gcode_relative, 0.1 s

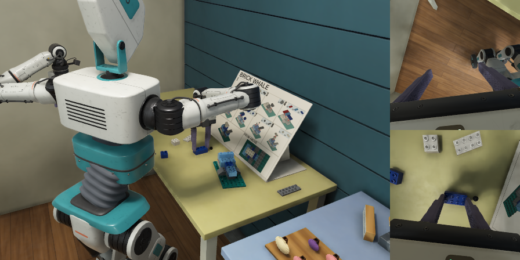R 457 -139 811, 0 0 -100, 82 -57 0, 56. L 220 440 973, 0 0 -100, 0 -100 0, 128. Base. Camera -715 -742 1569, 78 42 -45, 48 -88 1

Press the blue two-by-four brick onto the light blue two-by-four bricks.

T1 G91 G1 X-0.5 Y-0.8 Z6.0 A0.0 B0.0 C-0.2 S46.3
